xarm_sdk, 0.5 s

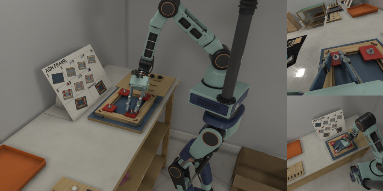R 314 347 62, -29 76 -58, 93 36 0, 30. Base. Camera -371 1191 772, 51 -70 -50, -80 -61 4
arm.set_servo_cartesian([313.8, 346.7, 62.3, -180.0, -54.9, 111.1])
arm.set_gripper_position(184)
base.move(0.0, 0.0, 0.0)

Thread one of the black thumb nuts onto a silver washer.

arm.set_servo_cartesian([321.7, 332.6, 91.2, -188.1, -51.7, 121.7])
arm.set_gripper_position(245)
base.move(-0.1, 0.1, 0.0)
